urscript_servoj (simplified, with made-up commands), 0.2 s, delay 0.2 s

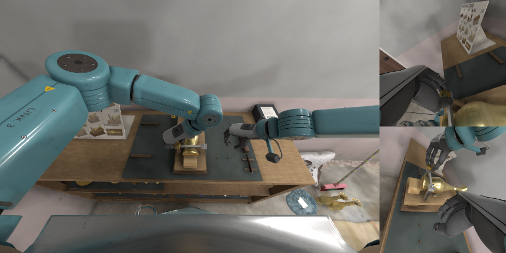R joints 108 61 -130 133 50 -33 41, 366 -173 202, 0 0 -100, 65 76 1, 16, tips 16 31 124, 24 62 125, 7 62 125. L joints 95 0 -109 94 -84 106 25, 368 52 209, 17 0 -98, 31 -95 5, 19, tips 16 -29 124, 23 -61 124, 7 -66 125. Torso joints 415. Base. Head 0 52. Camera 112 0 645, 61 0 -79, 0 -100 0
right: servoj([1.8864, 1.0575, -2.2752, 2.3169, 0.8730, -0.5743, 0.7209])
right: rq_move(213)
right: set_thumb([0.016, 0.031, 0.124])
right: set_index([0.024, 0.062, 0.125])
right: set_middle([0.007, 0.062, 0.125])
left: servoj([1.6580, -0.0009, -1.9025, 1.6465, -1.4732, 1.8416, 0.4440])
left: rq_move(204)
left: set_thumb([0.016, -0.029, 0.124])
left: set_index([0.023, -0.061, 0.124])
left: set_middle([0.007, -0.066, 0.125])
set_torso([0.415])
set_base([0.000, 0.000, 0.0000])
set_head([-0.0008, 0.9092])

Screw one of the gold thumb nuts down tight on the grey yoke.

right: servoj([1.8854, 1.0588, -2.2737, 2.3212, 0.8682, -0.5777, 0.7249])
right: rq_move(212)
right: set_thumb([0.015, 0.030, 0.124])
left: servoj([1.7033, -0.0274, -1.9564, 1.7033, -1.4934, 1.8067, 0.3642])
left: rq_move(245)
left: set_thumb([0.008, -0.058, 0.112])
left: set_index([0.022, -0.051, 0.120])
left: set_middle([0.006, -0.051, 0.119])
